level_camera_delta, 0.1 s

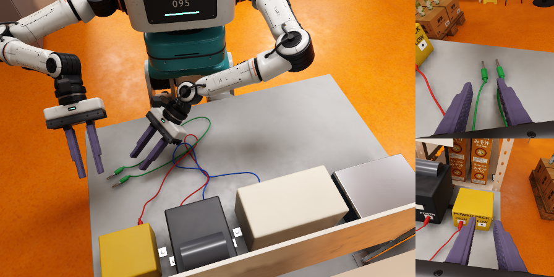R -303 642 345, 22 57 -79, -96 0 -27, 32. L -234 796 462, -63 60 -49, -61 0 79, 44. Base. Camera 1650, -3 83 56, 100 3 0

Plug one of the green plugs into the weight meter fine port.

R500500500500500500500 L501505500499501500500 B500500500
